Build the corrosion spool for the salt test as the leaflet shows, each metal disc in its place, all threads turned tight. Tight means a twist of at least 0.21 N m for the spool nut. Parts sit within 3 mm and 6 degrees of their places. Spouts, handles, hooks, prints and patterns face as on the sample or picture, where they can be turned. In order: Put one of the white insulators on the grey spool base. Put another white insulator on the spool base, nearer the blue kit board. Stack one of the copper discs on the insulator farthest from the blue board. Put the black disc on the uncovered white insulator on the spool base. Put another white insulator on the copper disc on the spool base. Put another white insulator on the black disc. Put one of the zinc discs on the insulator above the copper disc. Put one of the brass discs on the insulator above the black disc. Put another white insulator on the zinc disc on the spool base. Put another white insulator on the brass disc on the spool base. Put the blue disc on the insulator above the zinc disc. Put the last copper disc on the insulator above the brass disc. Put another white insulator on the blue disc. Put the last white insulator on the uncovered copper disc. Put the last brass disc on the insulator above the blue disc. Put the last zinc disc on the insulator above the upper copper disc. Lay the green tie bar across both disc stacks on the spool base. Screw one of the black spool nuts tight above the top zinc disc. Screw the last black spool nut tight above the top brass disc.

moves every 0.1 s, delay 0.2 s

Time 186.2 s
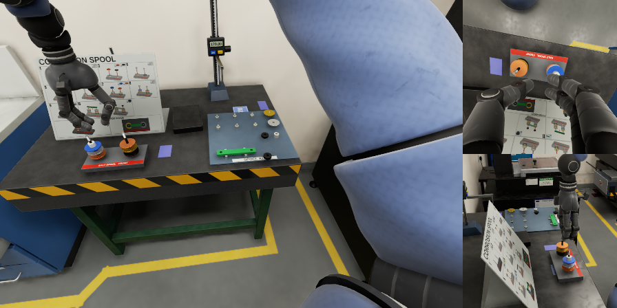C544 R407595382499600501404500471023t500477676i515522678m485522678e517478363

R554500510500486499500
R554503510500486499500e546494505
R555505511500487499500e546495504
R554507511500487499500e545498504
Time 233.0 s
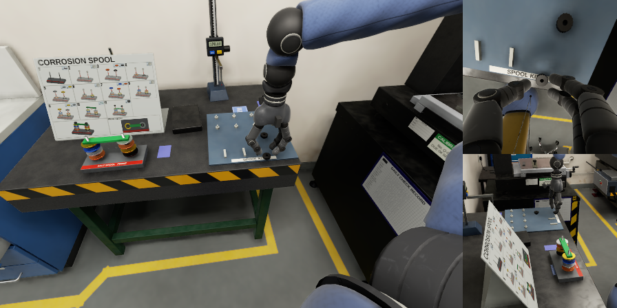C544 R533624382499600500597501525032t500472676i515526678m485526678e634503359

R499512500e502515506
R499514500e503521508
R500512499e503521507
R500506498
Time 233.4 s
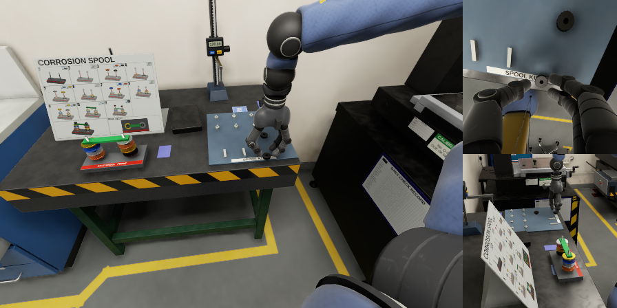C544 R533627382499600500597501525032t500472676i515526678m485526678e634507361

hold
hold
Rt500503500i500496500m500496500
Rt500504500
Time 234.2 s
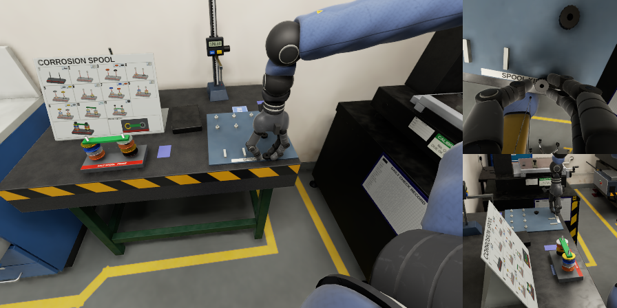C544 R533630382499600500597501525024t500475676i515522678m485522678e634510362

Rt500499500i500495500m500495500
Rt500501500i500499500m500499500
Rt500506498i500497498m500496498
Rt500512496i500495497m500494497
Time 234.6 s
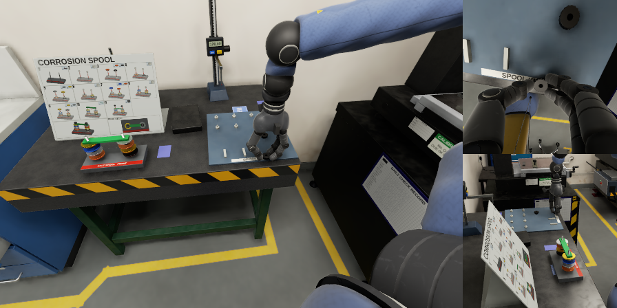C544 R533630382499600500597501525019t500477677i515518678m485519678e634510362

Rt500512495i500493497m500493497
Rt500511496i500492497m500492497
hold
hold
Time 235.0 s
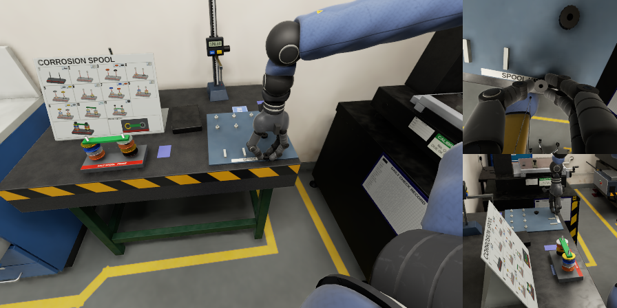C544 R533630382499600500597501525016t500480676i515519677m485519678e634510362

R499490499
R496480499500499500500
R482474499500495500500
R467474499500490500500
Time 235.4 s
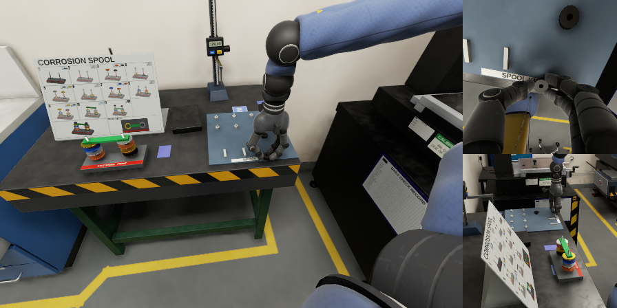C544 R533628382499600500597501525016t500480676i515518677m485519678e634508361

R454478500500486499500e458475516
R447482500500484500500e451475517
R445484499500484500500
R446484498500484500500
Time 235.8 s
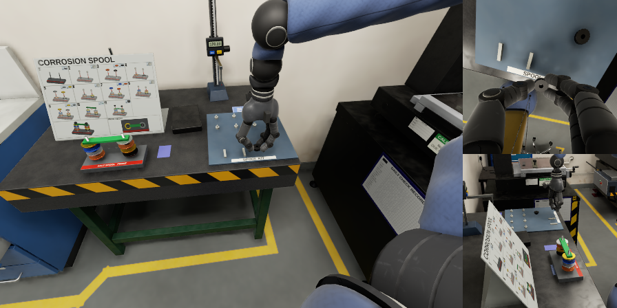C544 R516618382500600500591500542016t500480676i515518677m485519678e618498366

R446483499500484501500e452484512
R446483499500484501500e452484509
R446483499500483501500e452486508
R445484499500483501500e452488507
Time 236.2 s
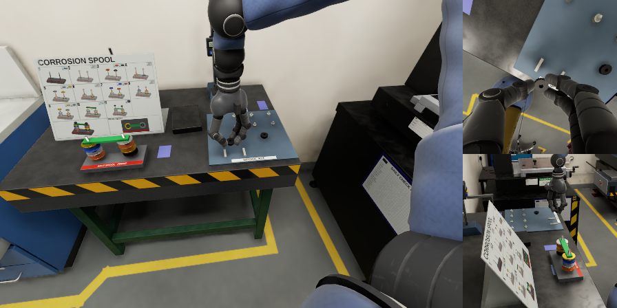C544 R496612382500600500580500560016t500480676i515518677m485519678e596490371

R446484499500484501500e452489505
R445483499501484501500e451489503
R446483499501484501500e452489500
R446483499500484501500
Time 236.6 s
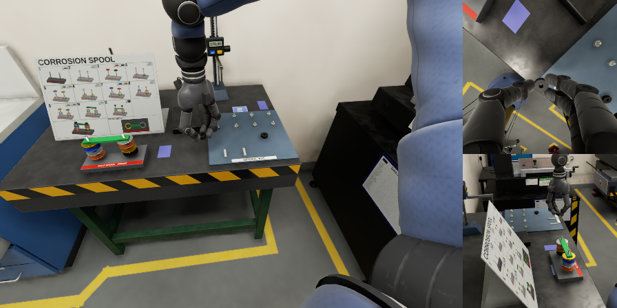C544 R471605382500600500561500579016t500480676i515518677m485519678e574483373

R446483499500484500500
R446484499501484500500
R445486498501483501500
R445488499500484501500e451494492
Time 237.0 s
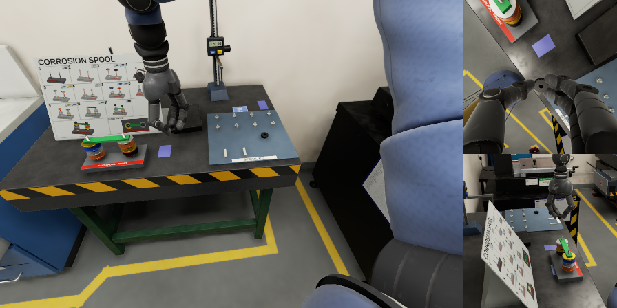C544 R451599382500600500544500590016t500480676i515518677m485519678e553479371

R447493499500484501500
R450498499501485501500
R461502499501488501500
R473502499500492501500
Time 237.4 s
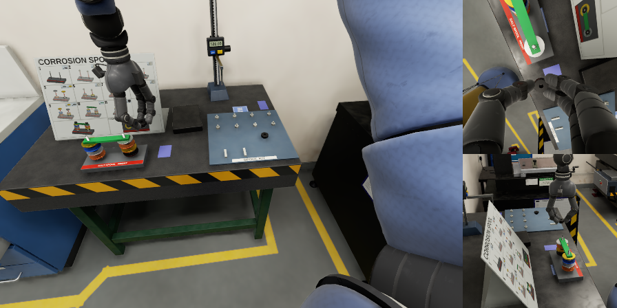C544 R429595381500600499521501598016t500480676i515518677m485519678e532477367

R487501499
R496499499
R500498498501500500500
hold
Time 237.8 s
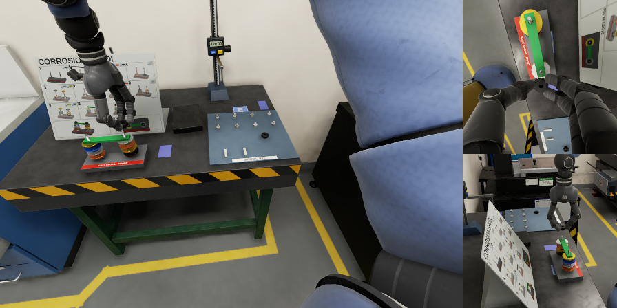C544 R420596381499600499511501599016t500480676i515518677m485519678e526478366

R498500498
R493504499
R489509500
R491511499
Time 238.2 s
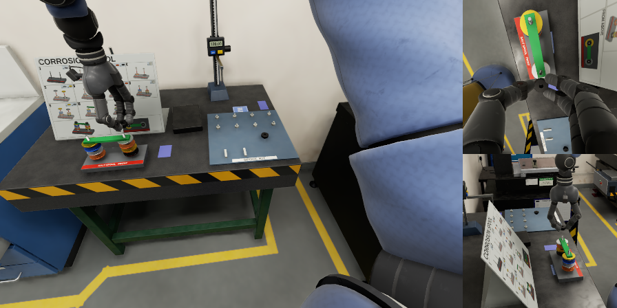C544 R418597381499600500511500599016t500480676i515518677m485519678e524478366

R496510499
R499509499
R500508499
R500509498
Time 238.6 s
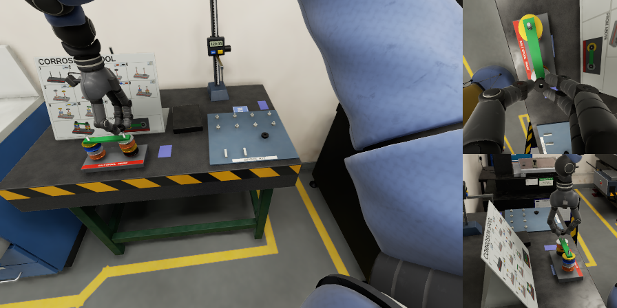C544 R416601381500600500511500599016t500480676i515518677m485519678e522481367

R499509498
R499506499
hold
hold
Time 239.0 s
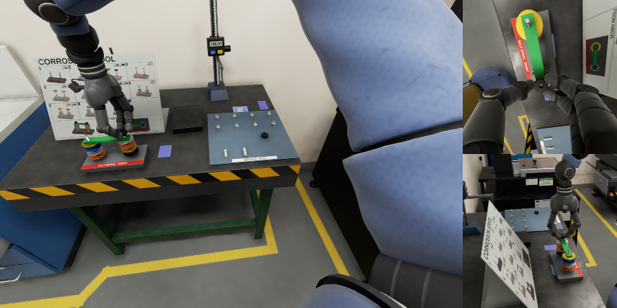C544 R416605381500600500511500599016t500480676i515518677m485519677e521483368

hold
R499499499500513500500
R499499499500528500500
R499500499500540500500
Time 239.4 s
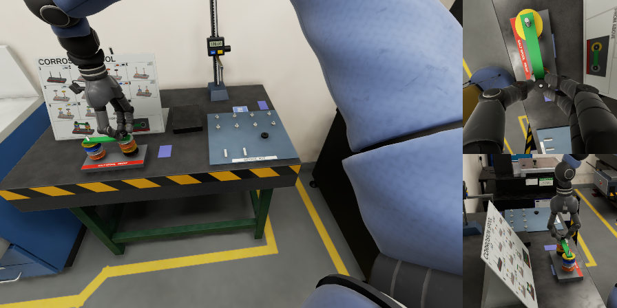C544 R416605381499600500524500597016t500479676i515518677m485518677e521484369

R498499499500548500500
R498499499500552500500e500518511
R498500500500552500500
R498499500500552500500
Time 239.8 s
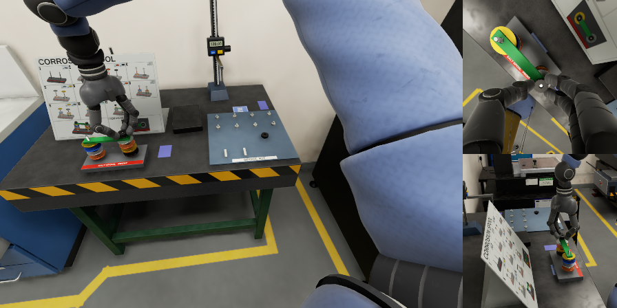C544 R416605382499600500574501567016t500480676i515518677m485518677e522490373

R498499500500553500500
R499500500500553500500
R499499500500552500500e499516508
R499499500500552500500
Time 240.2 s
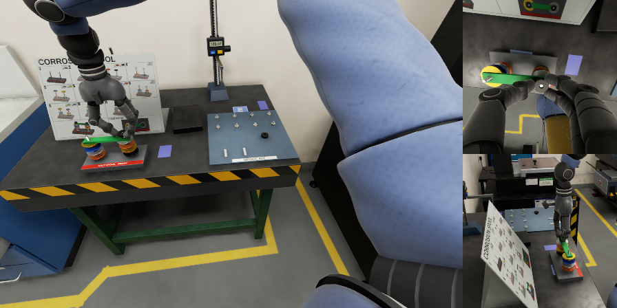C544 R416606382499600500600501498016t500480676i515518677m485519677e523497377

R499499500500552500500
R499500500500552500500
R499500500500551500500e498514506
R499499500500550500500e498504501
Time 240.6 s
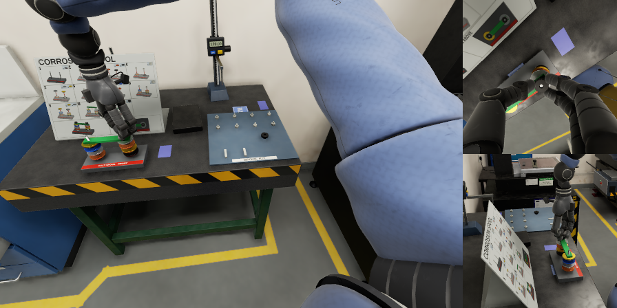C544 R416606383499600500565500424016t500480676i515519677m485519677e524504380

R499499499500548500500e498497498
R499499499500547500500t500508497i500491497m500490497
R499499499500546500500e499507503
R500500499500546500500e499498499
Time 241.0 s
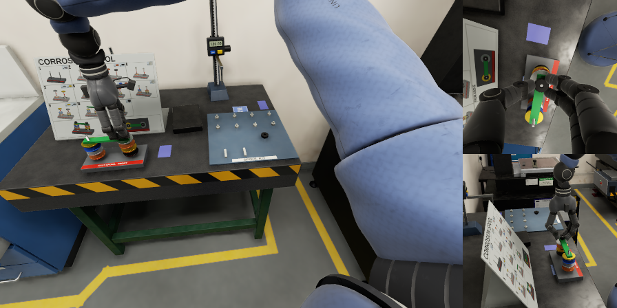C544 R416606383500600500509500400016t500480676i515519677m485519677e524504381

R500500499500546500500e499496498
R499499499500548500500
R499499499500549500500e500510504
R500500499500548500500e499498499
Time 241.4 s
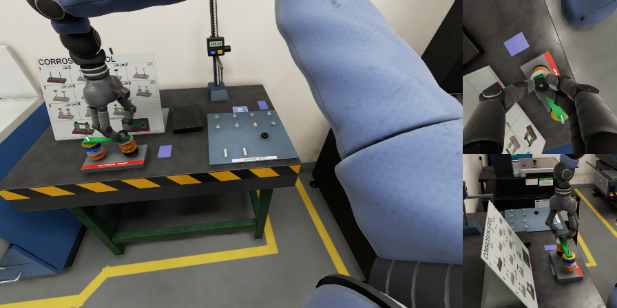C544 R417606383500600500445500417016t500480676i515519677m485518677e524504381

R500499499500546500500
R499499499500546500500e500504502
R499500499500546500500e499502501
R499499499500547500500e499496498
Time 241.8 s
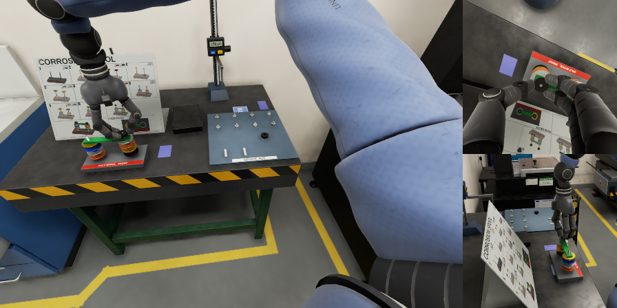C544 R417606382500600500402499478016t500479676i515518677m485517677e525505381

R499499498500548500500
R499499498500549500500e500507503
R499500499500548500500e499498499
R499500498500546500500e498494497
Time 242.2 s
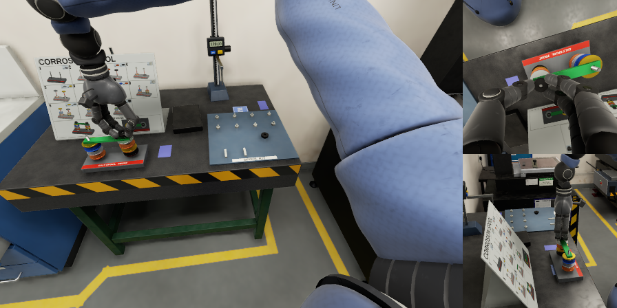C544 R417606382500600500407500537016t500479676i515518677m485517677e525505381

R499499498501539500500t500511497i500493499m500493498e498491495
R499499499500531500500e498486493
R500499499500519500500
hold
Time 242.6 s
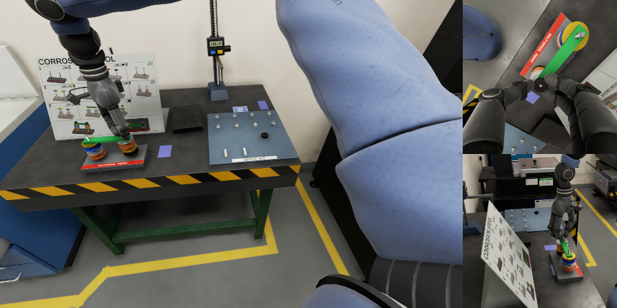C544 R417606381500600500442500582016t500479676i515518678m485517677e524500379

R500500499e499499499
hold
hold
R499500499500498500500t500508497i500494498m500494498e498498499
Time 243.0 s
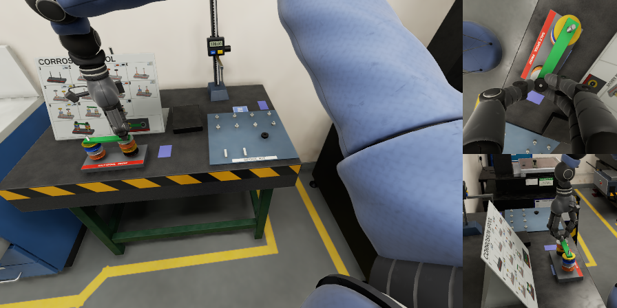C544 R417605382499600500448500585016t500479676i515518678m485518678e524498378

Rt500503499i500498499m500498499e497493496
R500500499500497500500t500499500i500501500m500501500e497491495
R500500499501495500500t500498500i500502500m500502500e497491494
R500500499501486500500t500497500i500503500m500503500
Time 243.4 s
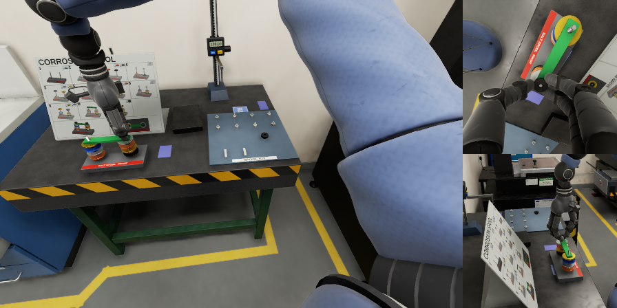C544 R417606382499600500446500584017t500478676i515518678m485518678e524496377

R500499499500475500500t500496500i500504500m500505500
R500498500500463500500t500496500i500506500m500506500e497489493
R500498500500454500500t500498500i500504500m500505500
R500498499500451500500
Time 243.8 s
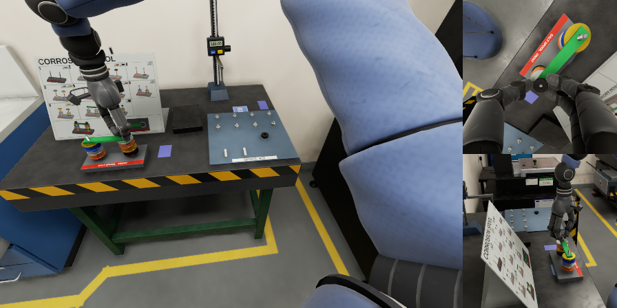C544 R417606382500600500421500562026t500474677i515523678m485522678e523491374

R500498499500453500500m500501500
R500498500501455500500
R499499500500453500500
R499499500500450500500
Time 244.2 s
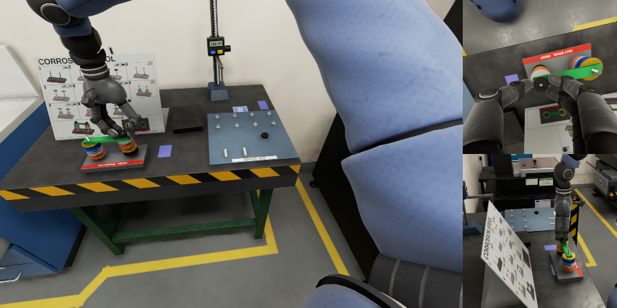C544 R417606382500600500400500498029t500473677i515525678m485525678e522486370

R499498500500448500500e494485488
R499498499500448500500
R498498499500447500500e492483485
R498499499500446500500
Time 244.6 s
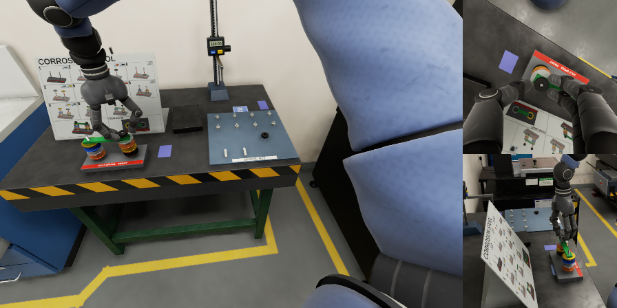C544 R417605383500600500427500431029t500473677i515525678m485525678e520479365

R499498499501446501500e491483484
R499498499500446501500
R499498499500446500500e489484482
R498498499501446500500
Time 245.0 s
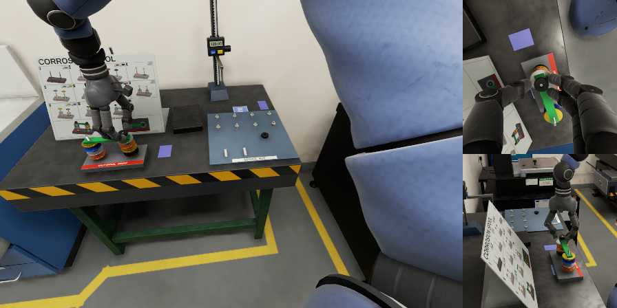C544 R416606383500600500497500400029t500473677i515525678m485525678e517472358

R498498497501446500500e487485480
R499498498500446501500
R499499498500446500500e486487480
R499498498500444500500
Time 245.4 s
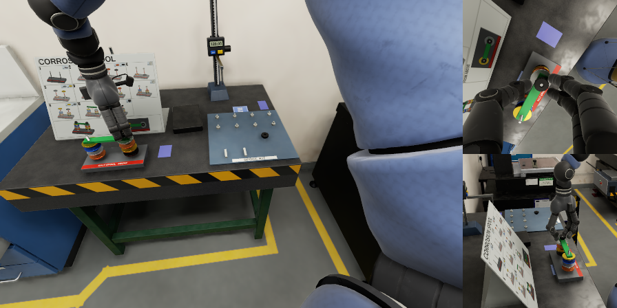C544 R416605382500600500569500427029t500473677i515525678m485525678e512465350

R499498497500443500500e483486477
R500498497500443501500
R500498497500445501500
R500499498500447500500
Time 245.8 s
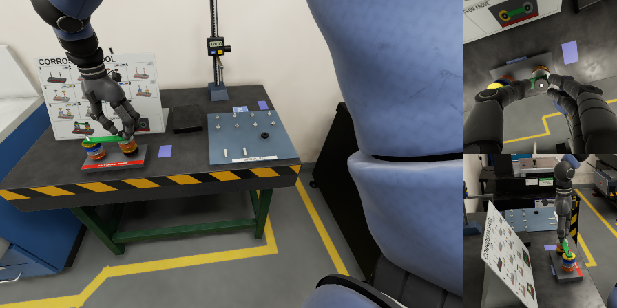C544 R416605382500600500599500511029t500473677i515525678m485525678e506458340

R500498498500450500500e490497489
R500499497500450500500e497500497
R501499498500451501500e501502502
R501498498500450501500e501502503
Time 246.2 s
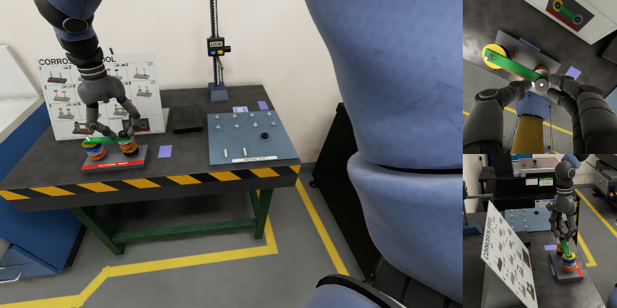C544 R416605381500600500573500568029t500473677i515525678m485525678e503456334

R501498498500451500500e500502503
R501498498501455500500t500505500i500495500m500496500e499502503
R500499498501463500500e499502502
R500499499500476500500t500505500i500495500e500504504
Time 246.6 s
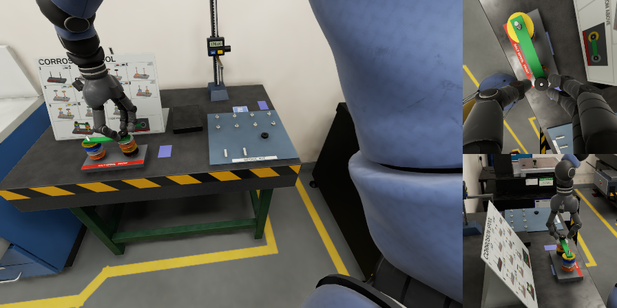C544 R416605381500600500512500599028t500474677i515524678m485525678e503455334

Rt500505500i500499500m500496500e502506508
R500499499500499500500t500505500m500496501e504507512
R500499499500502500500t500500499m500500501e505507512
R499499498500508500500t500504498i500495498m500498499e508510518
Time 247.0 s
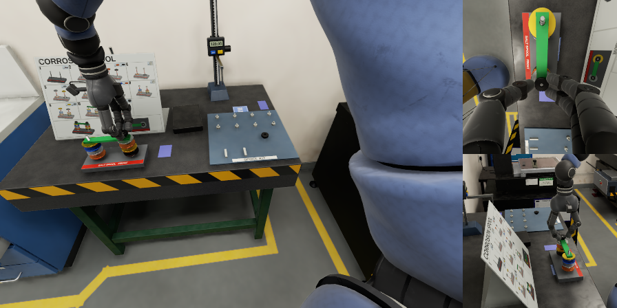C544 R417605381499600500491500600020t500479677i515522678m485521678e505456336

R499499499500518500500t500508496i500492497m500495497e514517528
R499499499500531500500t500508497e516521533
R499499499500544499500t500507498i500493498m500494498
R498499499500551499500t500508497i500493498
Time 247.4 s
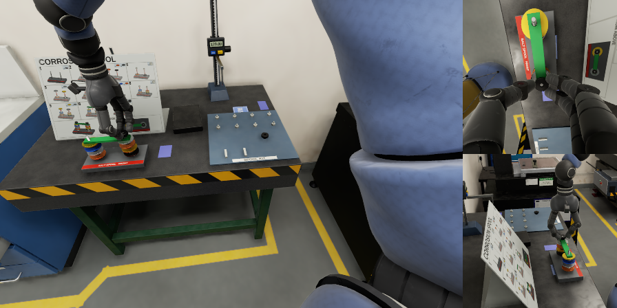C544 R416605381499600500516501599016t500481676i515520678m485519677e511461345

R498499499500553499500t500509497i500493498
R499499499500554500500t500510497i500492498m500494498
R499500500501554500500
R499499500500554499500i500491497m500493498
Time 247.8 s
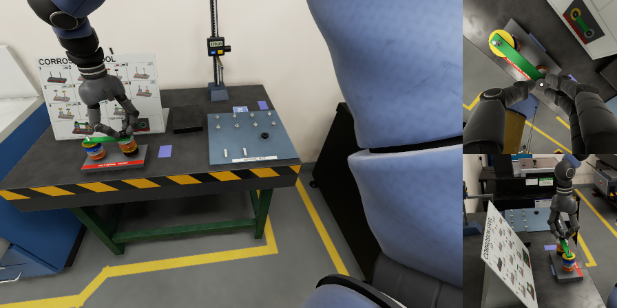C544 R416605381499600500580501561015t500481676i515520678m485519677e516469355

R499500500500554499500t500510496m500494498e503520518
R499500500500554500500
R500500499500554500500
R500500500500554499500e503521516
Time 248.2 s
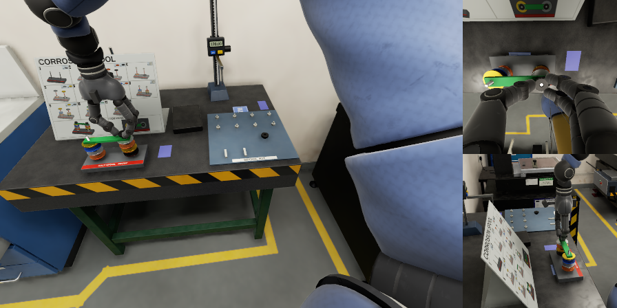C544 R416605382499600500599501487015t500481676i515519678m485519677e519476363

R500500500500554499500
R500500499500553499500
R500500499500552500500e503519513
R501500499500552500500
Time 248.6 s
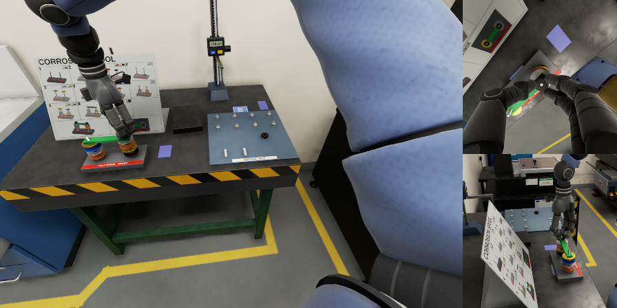C544 R416605382499600500562500421015t500481676i515519678m485518677e521484369

R501499498500551500500
R500500498500552499500e501519512
R500500498500552499500
R500500498500551500500e501517510
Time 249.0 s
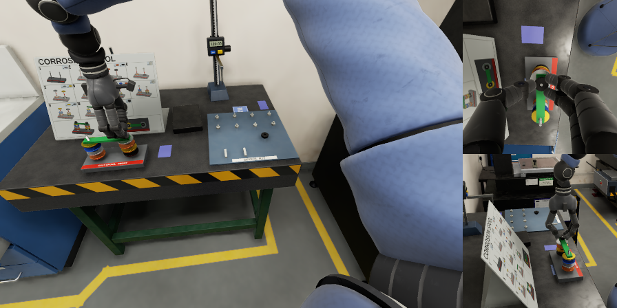C544 R416605383499600500491500400015t500481676i515519678m485519677e523491374

R500500498500551500500
R500500497499552500500
R500500497499551500500e501517508
R500500497500551500500
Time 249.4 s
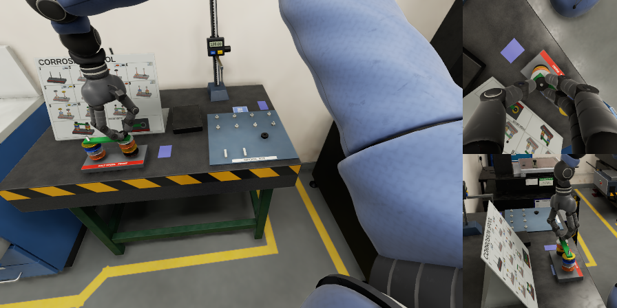C544 R417605382499600500420499440015t500481676i515519678m485518677e524498378

R499500497500551500500
R499500497500551500500e499515507
R499500497500549500500e498508503
R499500497500547500500e498498499
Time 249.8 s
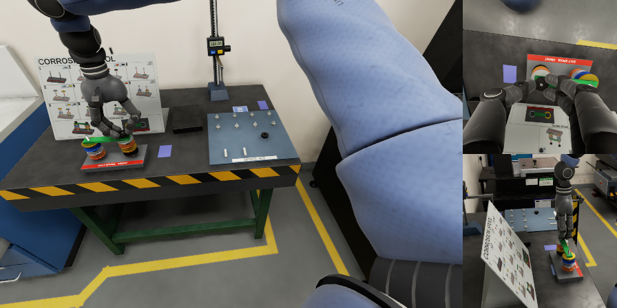C544 R417605382500600500400500509015t500481676i515519678m485518677e525504381

R498500497500547500500e498499499
R498500497500549500500
R498500498500546500500e499508503
R498500498500537500500e499492496
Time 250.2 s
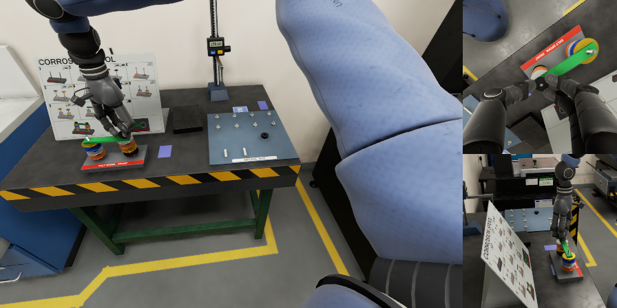C544 R417605381500600500423500564015t500481676i515519678m485519677e525504381

R499500498500525500500e499485493
R499499498500512500500
hold
hold
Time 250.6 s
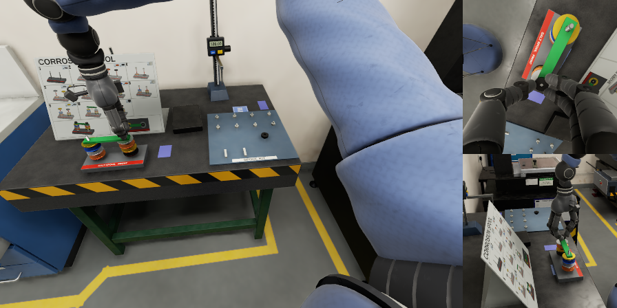C544 R417605381500600500454500589015t500482676i515519678m485519677e524500379

hold
Rt500505499i500496499m500496499e499496498
R499500499500498500500t500501500i500499500m500499500e499491495
R499500499500497500500t500499500i500501500m500501500e498490494
R499500498500495500500t500498500i500503500m500503500e499491495
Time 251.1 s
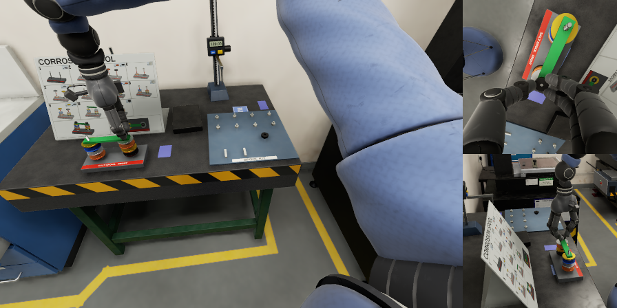C544 R417605381500600500454500589015t500481676i515519678m485519677e524498378

R500500499501487500500t500496500i500504500m500504500e499492496
R500499499501476500500t500497500m500504500
R500499499500463500500m500503500e499490494
R500498500500454500500t500498500m500501500
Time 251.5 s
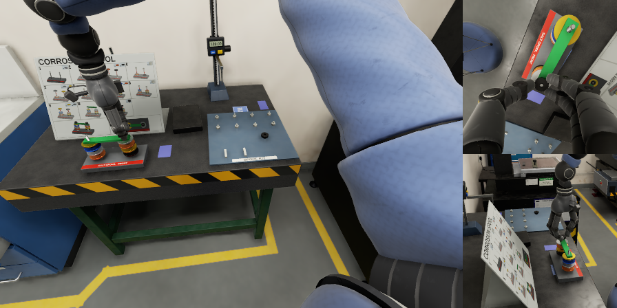C544 R417605381500600500438500578023t500477676i515523678m485522677e524494376

R500498500500449500500t500498500i500501500m500501501e498485491
R500498500500449500500t500498500
R500499500500451500500t500498500i500501500
R500499500500454500500m500501500
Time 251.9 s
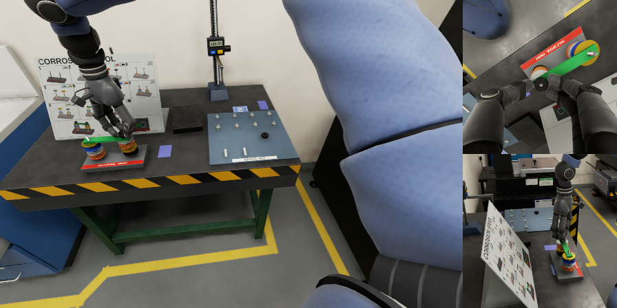C544 R417605381500600500404500529026t500475676i515524678m485524678e523488372

R499499500500455500500
R499498500500453500500
R499498500500450500500
R499499499500447500500e493485487
